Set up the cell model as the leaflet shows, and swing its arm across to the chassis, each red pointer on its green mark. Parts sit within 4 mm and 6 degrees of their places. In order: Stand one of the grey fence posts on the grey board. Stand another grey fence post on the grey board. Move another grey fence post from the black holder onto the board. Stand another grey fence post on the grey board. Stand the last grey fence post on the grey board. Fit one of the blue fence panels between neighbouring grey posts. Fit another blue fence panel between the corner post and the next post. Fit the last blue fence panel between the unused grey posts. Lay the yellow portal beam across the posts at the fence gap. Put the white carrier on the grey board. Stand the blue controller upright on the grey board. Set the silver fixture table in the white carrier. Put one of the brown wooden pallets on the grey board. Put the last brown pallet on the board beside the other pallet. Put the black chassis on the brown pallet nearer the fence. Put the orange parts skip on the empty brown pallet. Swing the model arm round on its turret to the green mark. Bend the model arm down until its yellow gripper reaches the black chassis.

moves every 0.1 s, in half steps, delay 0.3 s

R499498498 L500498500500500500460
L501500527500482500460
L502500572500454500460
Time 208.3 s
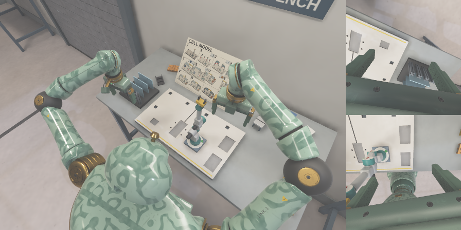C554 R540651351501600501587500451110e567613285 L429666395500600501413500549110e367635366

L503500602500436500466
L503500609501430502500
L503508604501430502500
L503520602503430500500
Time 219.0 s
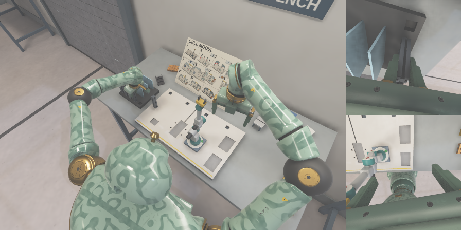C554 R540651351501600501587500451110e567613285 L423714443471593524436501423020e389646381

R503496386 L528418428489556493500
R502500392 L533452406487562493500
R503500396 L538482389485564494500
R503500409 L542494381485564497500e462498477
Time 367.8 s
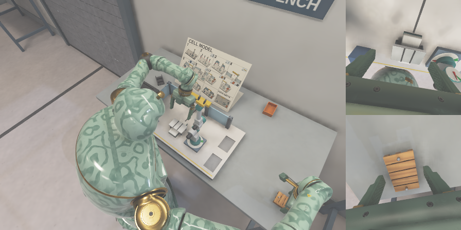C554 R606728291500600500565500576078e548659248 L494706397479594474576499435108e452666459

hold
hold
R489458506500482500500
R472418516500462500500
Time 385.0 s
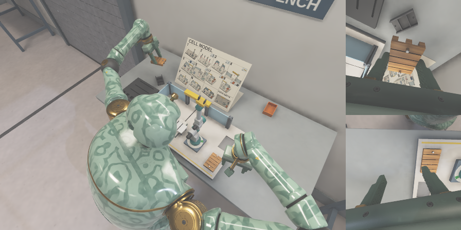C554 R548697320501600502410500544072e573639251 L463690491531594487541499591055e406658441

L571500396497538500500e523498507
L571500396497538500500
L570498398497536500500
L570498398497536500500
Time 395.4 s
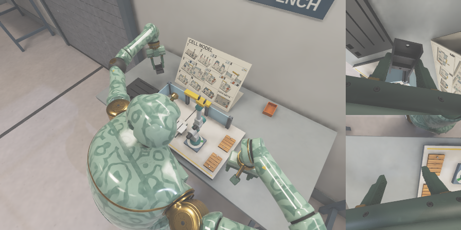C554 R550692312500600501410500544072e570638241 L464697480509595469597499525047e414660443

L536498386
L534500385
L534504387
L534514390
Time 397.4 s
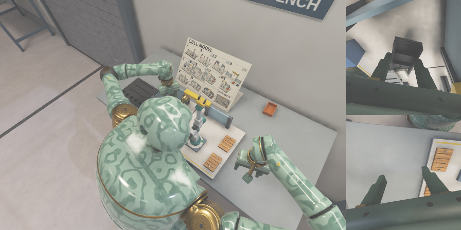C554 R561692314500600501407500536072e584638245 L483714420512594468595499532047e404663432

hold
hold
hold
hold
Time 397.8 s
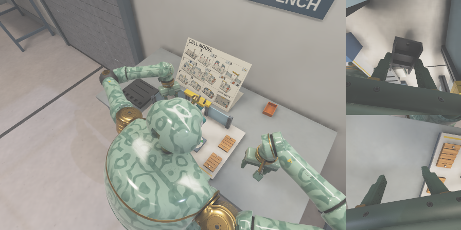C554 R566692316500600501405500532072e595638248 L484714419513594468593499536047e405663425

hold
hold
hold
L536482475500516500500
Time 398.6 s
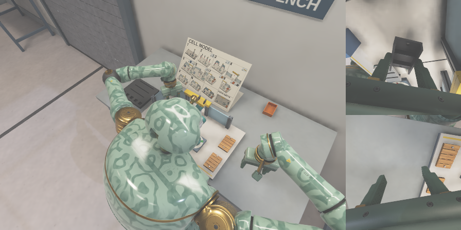C554 R566692316500600501405500532072e595638248 L489712415510594468596499528047e409664427

L595500434499536498500
L595500434499538498500
L594498432500538500500
L590498427500536497500
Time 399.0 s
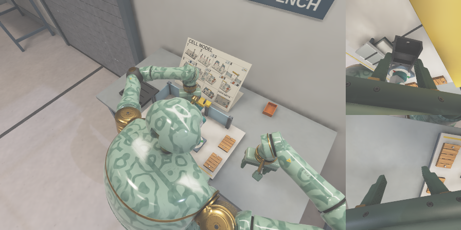C554 R566692316500600501405500532072e595638248 L511709401499594466600500499047e437668434

L587500423500536497500
L583500421500538497500
L581502415499538498500
L577508413499538498500
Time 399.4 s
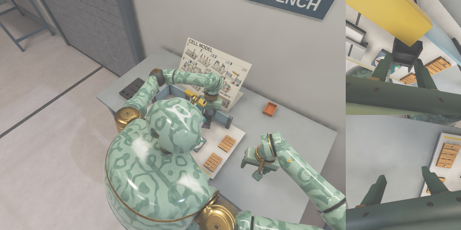C554 R566692316500600501405500532072e595638248 L531709385489594467595500470047e467669429

L569516419500534497500
L544532443500526497500
L519544472500514497500
L505530494499506498500
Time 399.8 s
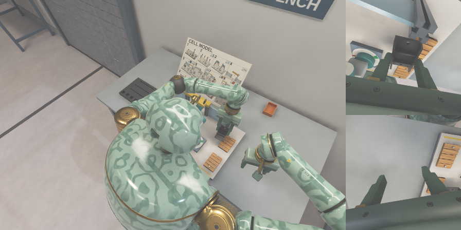C554 R567692316500600501405500532072e595638248 L549710367480594472582501443047e492669415

hold
hold
L499500498
hold
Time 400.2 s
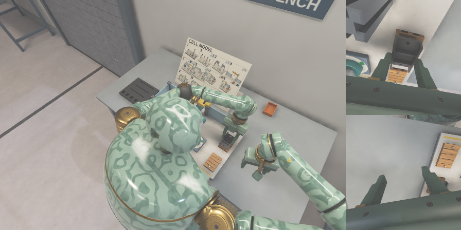C554 R566692316500600501405500532072e595638248 L554717361478594474576500435047e500673406

L500496500
L500494500
L500494497497500502500
L501496494494500505500
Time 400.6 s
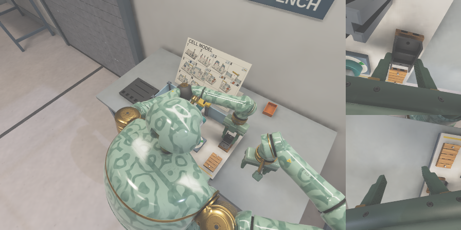C554 R566692316500600501405500532072e595638248 L554717361478594474576500435047e500674406

L500498497495500504500
L499500498
hold
hold
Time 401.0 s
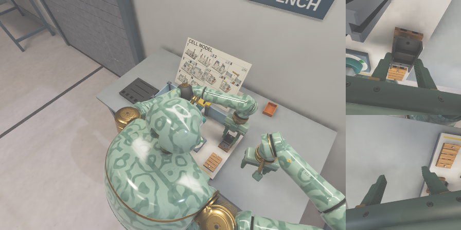C554 R566692316500600501405500532072e595638248 L554716361476593471576500435047e501673405

hold
L498502501
L498506501498500501500
L499508498
L499508498
L500510500
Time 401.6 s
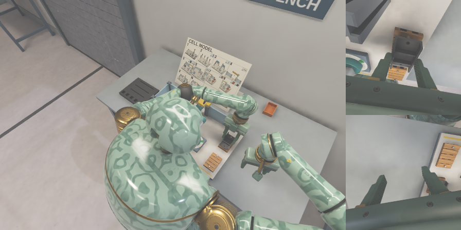C554 R566692316500600501405500532072e595638248 L554717361475592471576500435047e501673405

L498510501
L497510500
hold
L499504498
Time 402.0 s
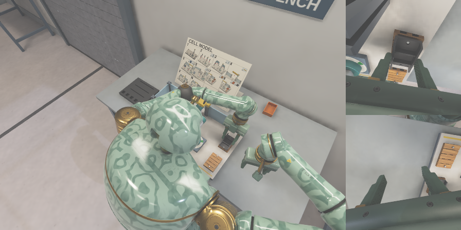C554 R566692316500600501405500532072e595638248 L554719361475592470576500435047e501675405

hold
hold
L499502498500500500517
L499500498
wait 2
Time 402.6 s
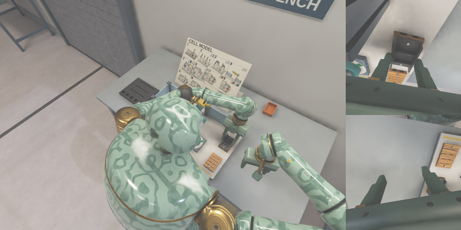C554 R566692316500600501405500532072e595638248 L554720361475592470576500435047e501676405

hold
L500498500
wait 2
L493458508
L483422521
L460428546
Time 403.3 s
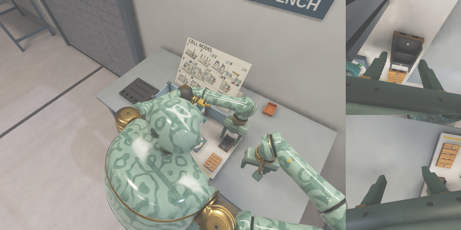C554 R566692316500600501405500532072e595638248 L554720361475592470576500435064e501676405

L438454571
L427478585
L422492589
L417496585
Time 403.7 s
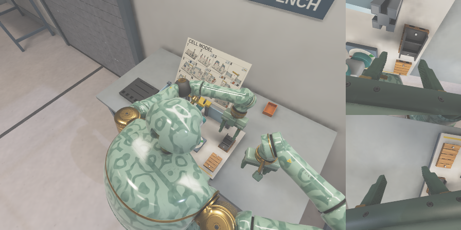C554 R567692316500600501405500532072e595638248 L549708366475592471576500435064e497668411

L411498574
L400498557
L391498539
L387498517
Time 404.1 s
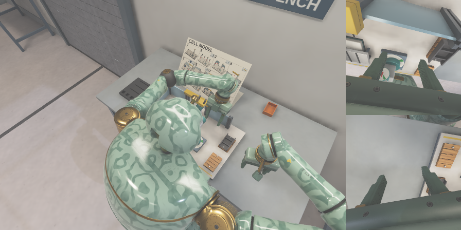C554 R566692316500600501405500532072e595638248 L535706382476592471576499435064e478666425

L386498500500500503500
L399498490e411504509
L420498489
L455500492
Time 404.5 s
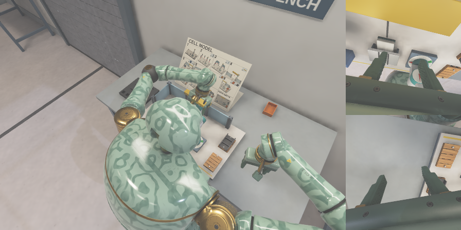C554 R566692316500600501405500532072e595638248 L513705394476593471576499435064e455665433

L485500497
hold
hold
B500500501
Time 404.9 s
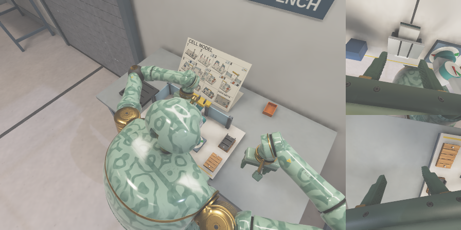C554 R566692316500600501405500532072e595638248 L493705392476592471576500435064e440666434

B498497507
B495492518
B492487530
B489482541
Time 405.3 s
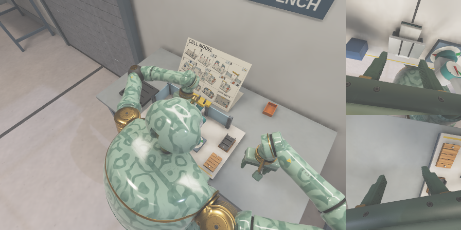C554 R566692316500600501405500532072e595638248 L493706392475592470576500435064e440665434

B486477552
B484473561
B483470568
B482468572
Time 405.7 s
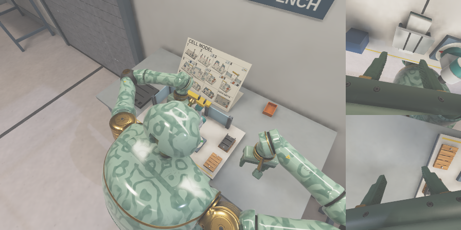C554 R565692319500600501403500524072e600638254 L485706388477592468582500442064e429665425

B481467574
B481467575
B482468572
B483470567
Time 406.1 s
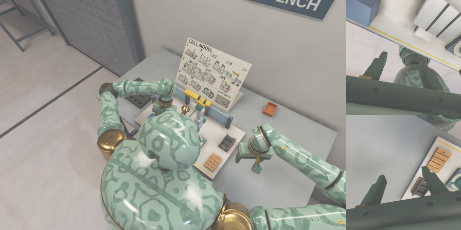C554 R562692325500600501400500504072e608638268 L469706376484592464592500460064e406665401

B484473561
B486477553
B488482543
B491487531
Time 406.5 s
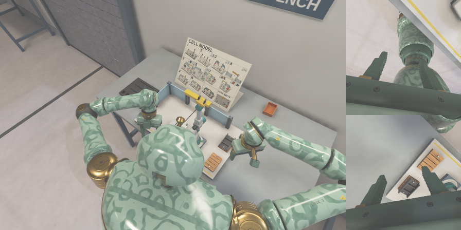C554 R556692330500600501402500482072e615638285 L455706360493592462598500481064e388665370

B495492518
hold
hold
hold
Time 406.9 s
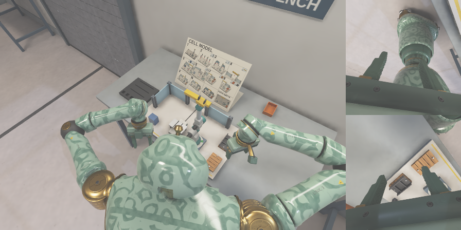C554 R552692333500600501405500469072e616638296 L448706348498592461600500495064e380665350

hold
hold
hold
R535500541507512502500
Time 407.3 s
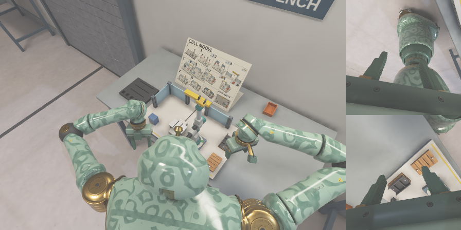C554 R552692333500600501405500467072e616638297 L447706347498592461600500496064e380665348

R569500583515524503500
R586500598518528504500
R584500599518528504500
R583500597518526501500
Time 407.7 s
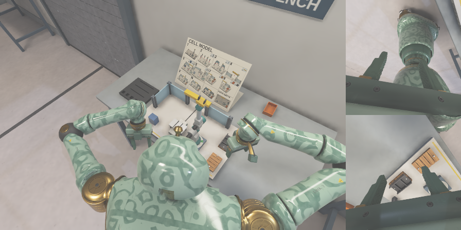C554 R555692337499600503404500471072e617639295 L447706347498592461600500496064e380665348

R586498598519526498500
R587498599519528498500e495502516
R587498599519528498500e492500519
R587496599520528497500
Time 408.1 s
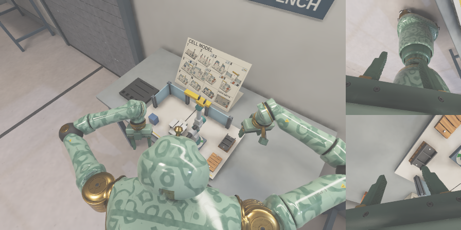C554 R573692358498599516400499491072e620643292 L447706347498592461600500496064e380665348

R589496598521528494500
R589496598521528494500
R589498598521528494500
R590500600519528492500
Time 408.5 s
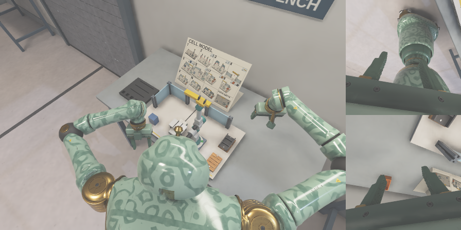C554 R592692380503596528401499512072e618644297 L447706347498592461600500496064e380665348

R586510595518528491500
R577540582518528491500
R560570565520528490500
R539598538519528488500
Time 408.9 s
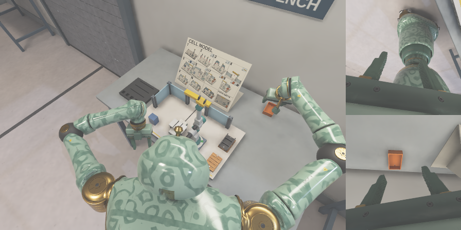C554 R609692399511592538405499530072e612646308 L448706347498592461600500496064e380665348

R519610515517526489500
R506594505511518491500
R501564502506510495500
R499534498
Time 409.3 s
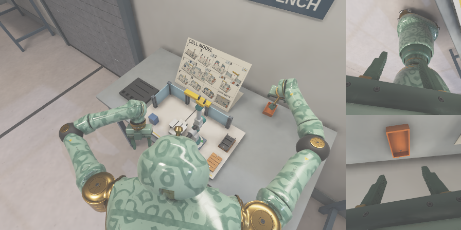C554 R625707416527585545414500552072e605656318 L448706348498592461600500496064e380665348

hold
hold
hold
hold
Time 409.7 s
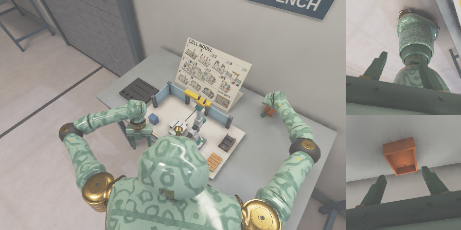C554 R626722417535581547420500560072e604664319 L448706348498592461600500496064e380665348

hold
R494504499502500499504
R490510500
R493524501
R497534500
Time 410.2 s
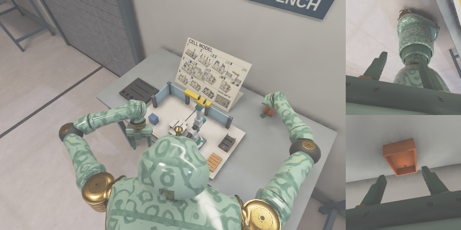C554 R626722417535581547420500560072e604664319 L448706347498592461600500496064e380665348

R499528498
R500516500501500502466
R499510498
hold
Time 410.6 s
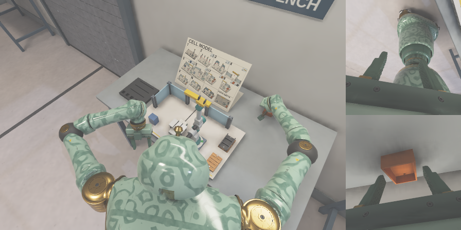C554 R624728417535581547420500560076e604666320 L448706347498592461600500496064e380665348

R502502499
hold
hold
R500502500
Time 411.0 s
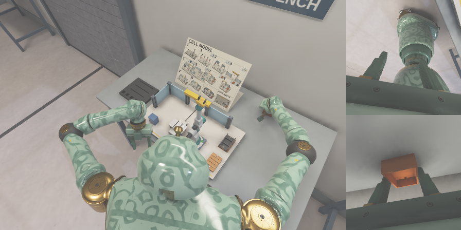C554 R624730417535581548420499560053e603668320 L447706347498592461600500496064e380665348

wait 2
R497456500502480499500
R494410502500458500500
R490384500500444500500
R482384496501436502500
R464394483500432503500
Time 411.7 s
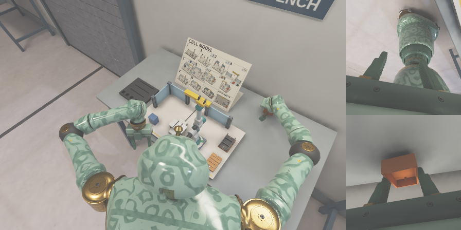C554 R624727417532580550416500555053e605666318 L448706348498592461600500496064e380666348

R445408465501432502500e530462457
R423438443501432502500
R406468428498432501500
R400486423498432501500
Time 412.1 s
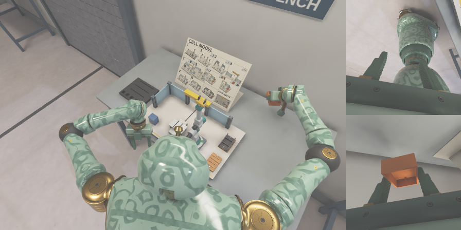C554 R618700415503581559400500505053e612657310 L448706348498592461600500496064e380665348

R399494419500432503500
R398498417498432504500
R399498416498432501500
R402498416498432501500
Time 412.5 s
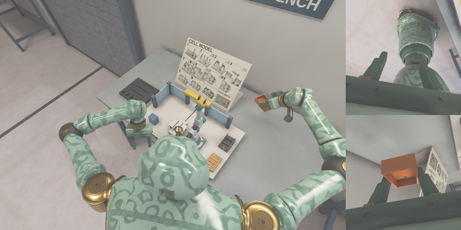C554 R599694400475581554410501456053e619654298 L448706347498592461600500496064e380665348

R401498415500432503500
R401498412500432503500
R404498412498432501500e496492511
R405498414498432501500
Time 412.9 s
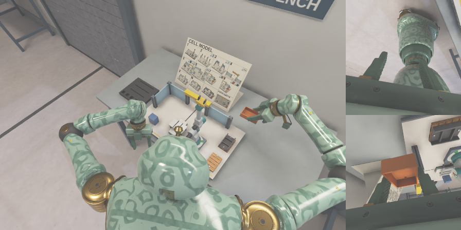C554 R577694381452581534443501418053e621655292 L448706347498592461600500496064e380665348

R408498414498432501500
R408498412498430501500
R411500412498432501500
R417516415498432501500
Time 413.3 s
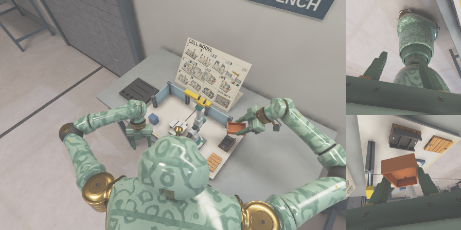C554 R559694365442581510484501401053e621655293 L448706347498592461600500496064e380666348

R423536420498432501500e470502556
R445566439498434501500
R468588459500436500500
R487584477500454500500
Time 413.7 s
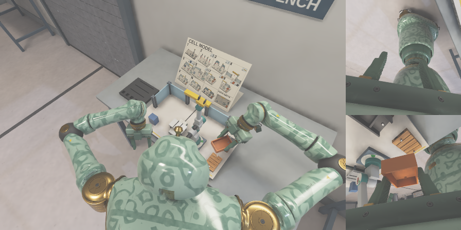C554 R538697344446581476541500409053e617655301 L447706347498592461600500496064e380665348

R498560491500474500500
R502532496
R502510499502498499500
hold
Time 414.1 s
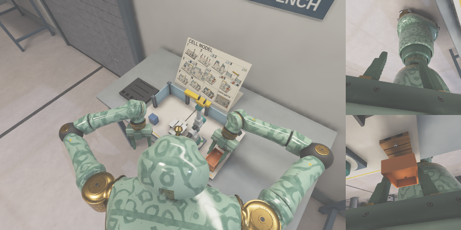C554 R532714337460580456574500433053e610659313 L448706348498592461600500496064e380665348

hold
hold
R498502501
R498508501500498500500
R498510501500498497500
